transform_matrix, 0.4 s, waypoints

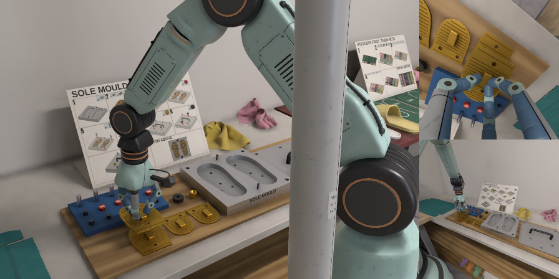R 424 209 78, 1 1 -100, 0 100 1, 7, tips 0 -24 146, 5 3 146, -5 3 146. Base. Camera -297 527 657, 73 -53 -44, -58 -82 3
matrix: -1.000 -0.001 0.012 0.424 0.000 1.000 0.009 0.209 -0.012 0.009 -1.000 0.078; gripper: 0.007; thumb: 0.000 -0.024 0.146; index: 0.005 0.003 0.146; middle: -0.005 0.003 0.146
base: 0.000 0.000 0.000

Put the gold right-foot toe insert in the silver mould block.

matrix: -1.000 0.000 0.011 0.463 0.000 1.000 0.003 0.049 -0.011 0.003 -1.000 0.079; gripper: 0.015; thumb: 0.000 -0.004 0.136; index: -0.019 -0.011 0.126; middle: 0.019 -0.011 0.126
